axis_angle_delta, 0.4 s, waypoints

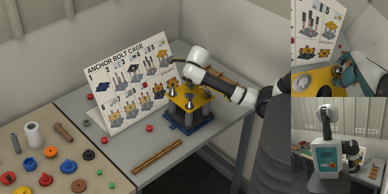R 467 -332 147, -1 0 -100, 31 -95 0, 53, tips 15 11 124, 24 79 126, 6 79 125, -10 40 66, -22 39 60. Base. Camera 163 989 1237, 27 -70 -66, -94 -34 -2

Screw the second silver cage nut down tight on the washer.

position: 0.0 0.5 0.0; rotation: 0.01 -0.01 1.00 32.8; gripper: 3.0; thumb: 0.0 1.4 -0.1; index: 0.0 -0.7 -0.1; middle: 0.0 -0.7 -0.1; ring: 0.0 0.0 0.0
base: 0.0 0.0 0.0
